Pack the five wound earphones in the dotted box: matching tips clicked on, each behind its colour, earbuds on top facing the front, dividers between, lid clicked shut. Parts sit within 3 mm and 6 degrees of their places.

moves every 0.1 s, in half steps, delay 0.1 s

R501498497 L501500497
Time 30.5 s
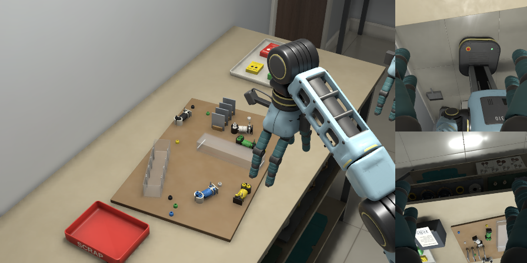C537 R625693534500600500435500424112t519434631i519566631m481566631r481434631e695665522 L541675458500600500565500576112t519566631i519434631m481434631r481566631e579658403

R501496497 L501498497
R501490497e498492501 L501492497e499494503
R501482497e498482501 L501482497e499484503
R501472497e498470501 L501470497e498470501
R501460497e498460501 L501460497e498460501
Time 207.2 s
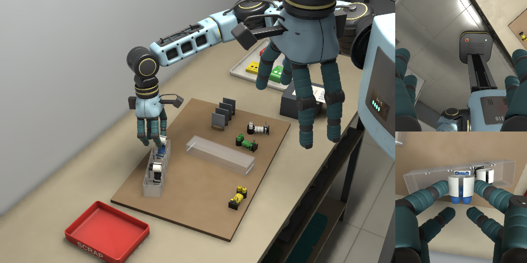C537 R471727540509599487483489402024t519480631i519520631m481515630r481485630e538655573 L531600398500600500469500595112t519566631i519434631m481434631r481566631e598582401

R496502499499488503500
hold
R502498499
hold
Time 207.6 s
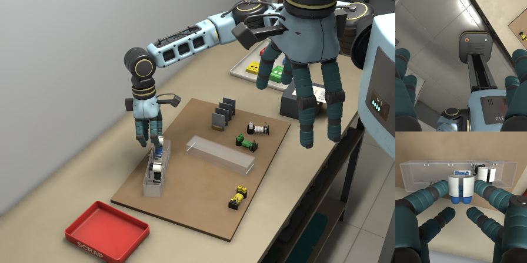C537 R470727540509599487491488401024t519480631i519520631m481515630r481485630e536656571 L531600398500600500469500595112t519566631i519434631m481434631r481566631e598582401

hold
R512494498502500499500
R527492497505500496500
R555492494510500492500
R582494492513502487500
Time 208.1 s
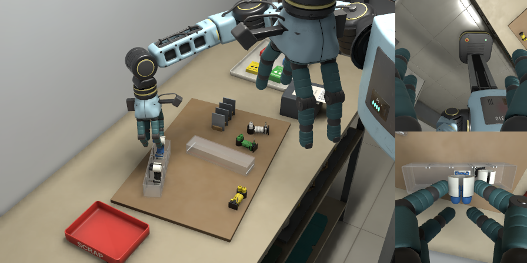C537 R472727540509599489491489401024t519480631i519520631m481515630r481485630e537656572 L531600398500600500469500595112t519566631i519434631m481434631r481566631e598582401

R594508490515502487500
R590526491514500485500
R565550493511500488500
R539564497
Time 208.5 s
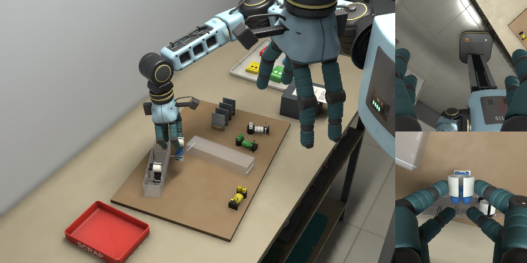C537 R485729539515599496490497401024t519480631i519520631m481515630r481485630e541655577 L531600398500600500469500595112t519566631i519434631m481434631r481566631e598582401

R518562498
R508550499
R506534498
R504522499
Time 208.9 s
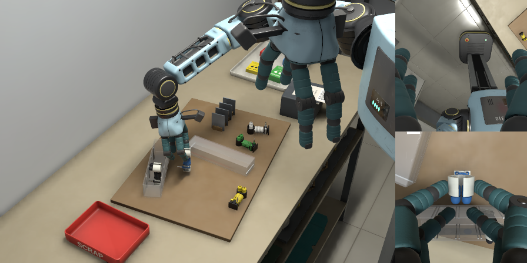C537 R488738538518598498490500401024t519480631i519520631m481515630r481485630e541658576 L531600398500600500469500595112t519566631i519434631m481434631r481566631e598582401

R504516499
R504512499
R502508499
R502504499
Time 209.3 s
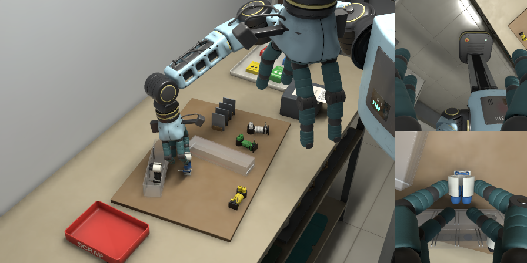C537 R488741538518598498490500401024t519480631i519520631m481515630r481485630e541659575 L531600398500600500469500595112t519566631i519434631m481434631r481566631e598582401

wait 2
Rt500501499i500497499
R502502499t500499500i500499500
Rt500498500i500502500m500502500r500498500
R502502499t500497500i500504500m500504500r500496500
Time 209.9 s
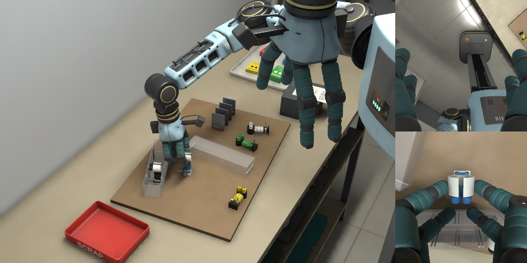C537 R488742538518598498490500401025t519480631i519521631m481515630r481485630e541659575 L531600398500600500469500595112t519566631i519434631m481434631r481566631e598582401

hold
R504500499i500502500m500504500r500496500
Rm500504501
Rm500504501r500497501
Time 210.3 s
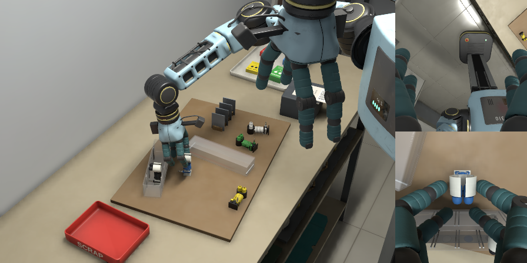C537 R488742538518598498490500401031t519477631i519524631m481519630r481481630e541660575 L531600398500600500469500595112t519566631i519434631m481434631r481566631e598582401

Ri500499500r500497501
Rm500503501
hold
R502492499
R502486499
R502470499r500499500e499484504
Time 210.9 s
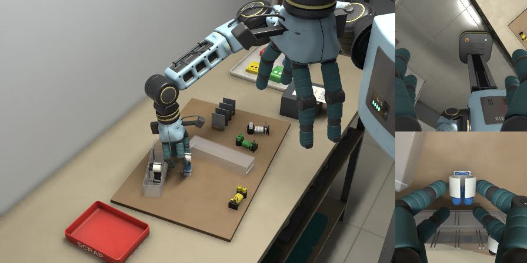C537 R488742538518598498490500401031t519477631i519523631m481523631r481478631e541660575 L531600398500600500469500595112t519566631i519434631m481434631r481566631e598582401

R504456499501500504500
R504450499503502514500
R506452500504502524500
R506466500503502528500
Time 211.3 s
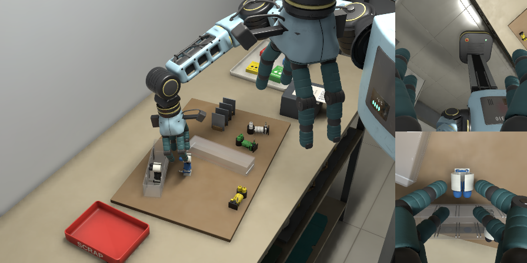C537 R488736538514599498490500401031t519477631i519523631m481523631r481477631e542657577 L531600398500600500469500595112t519566631i519434631m481434631r481566631e598582401

R508480499503502527500
R506492498502502518500
hold
hold
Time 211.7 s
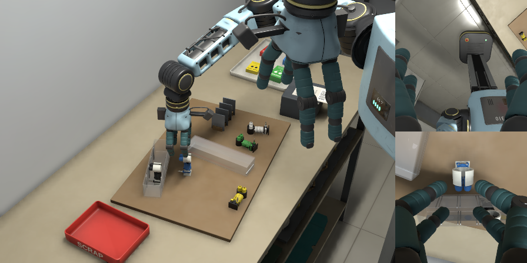C537 R489733539501600500488500401031t519477631i519523631m481523631r481477631e546654582 L531600398500600500469500595112t519566631i519434631m481434631r481566631e598582401

hold
hold
hold
R504504499
R503514497500498500500
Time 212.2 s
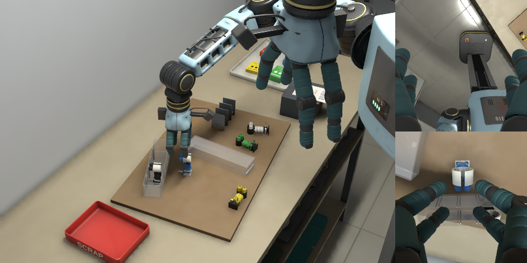C537 R489733539500600500488500401031t519477631i519523631m481523631r481477631e547653583 L531600398500600500469500595112t519566631i519434631m481434631r481566631e598582401

R501526497
R501536497
R501534497
R503528497
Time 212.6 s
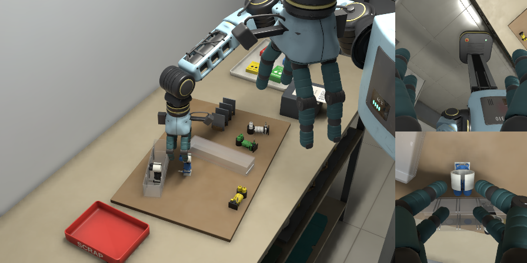C537 R488737538500600500489500401031t519477631i519523631m481523631r481477631e546655582 L531600398500600500469500595112t519566631i519434631m481434631r481566631e598582401

R504516499
hold
hold
hold
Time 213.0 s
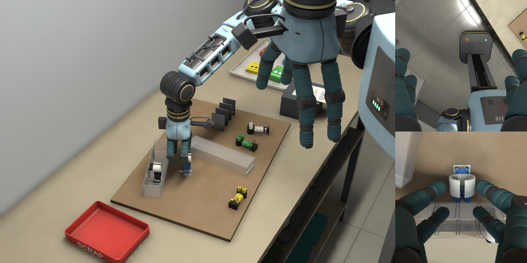C537 R489740538500600500489500401031t519477631i519523631m481523631r481477631e545656581 L531600398500600500469500595112t519566631i519434631m481434631r481566631e598582401

R501500497t500504500i500494500m500495500r500504500
hold
R501500497t500504500m500495500r500504500
Rt500501500i500497499m500498500r500501500
Rt500502499i500494498m500497499r500503499
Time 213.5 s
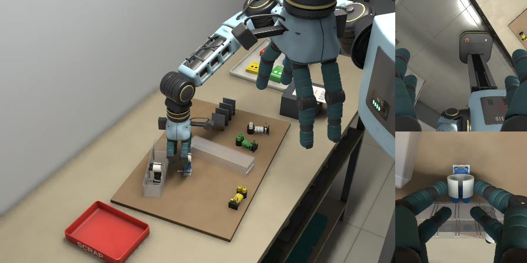C537 R488740538500600500489500401025t519479631i519520632m481519631r481480631e545656581 L531600398500600500469500595112t519566631i519434631m481434631r481566631e598582401

hold
Rt500504499i500493498m500496499r500504499
hold
hold
R502492499
